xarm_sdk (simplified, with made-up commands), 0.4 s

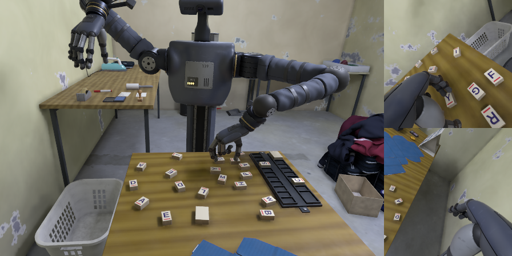R 478 -274 366, 0 0 -100, 100 0 0, 96, tips 15 -12 123, 21 106 124, 4 106 125, -13 107 122, -28 104 102. L 421 138 55, 0 0 -100, -11 99 0, 54, tips 15 -12 125, 23 -81 125, 6 -81 126, -10 -40 66, -21 -39 60. Base. Camera 1180 111 465, -92 -12 -38, -14 99 3
right.set_servo_cartesian([478.3, -273.8, 366.3, 180.0, 0.0, 90.0])
right.set_gripper_position(850)
right.move_thumb(15.0, -12.0, 123.1)
right.move_index(21.1, 105.6, 124.2)
right.move_middle(4.0, 106.3, 125.3)
right.move_ring(-12.5, 106.7, 121.6)
right.move_little(-28.1, 104.4, 102.2)
left.set_servo_cartesian([421.2, 137.7, 55.3, 179.8, -0.2, -173.5])
left.set_gripper_position(477)
left.move_thumb(14.9, -12.1, 124.7)
left.move_index(23.3, -80.8, 125.3)
left.move_middle(6.4, -81.0, 125.6)
left.move_ring(-10.0, -40.2, 66.4)
left.move_little(-21.1, -39.0, 59.8)
base.move(0.0, 0.0, 0.0)

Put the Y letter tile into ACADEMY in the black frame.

right.set_servo_cartesian([478.0, -273.7, 366.6, 180.0, 0.0, 90.0])
left.set_servo_cartesian([440.1, 107.3, 41.1, 180.0, 0.0, -174.2])
left.move_thumb(14.9, -11.3, 124.7)
left.move_index(23.3, -81.0, 125.3)
left.move_middle(6.3, -81.0, 125.6)
left.move_little(-21.2, -39.1, 59.6)
